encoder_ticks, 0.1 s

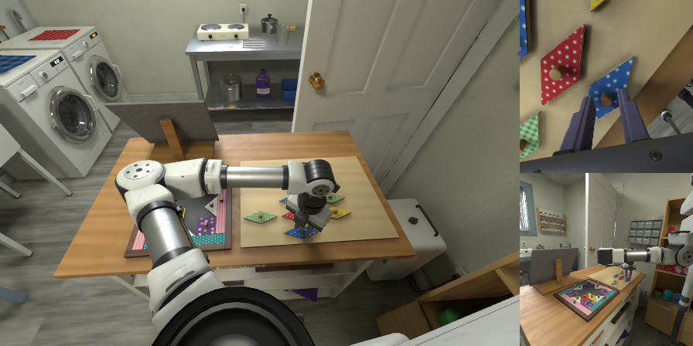R joints -26 85 96 132 98 89 -49, 509 -232 861, 0 0 -100, -84 -54 0, 26. Torso joints 650. Base. Camera 246 -22 1440, 65 -19 -74, -28 -96 0
1757,3013,3138,3548,3160,3062,1488,26,650,0,0,2048

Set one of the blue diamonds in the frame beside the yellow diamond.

1757,3006,3145,3548,3170,3061,1489,26,647,0,0,2048
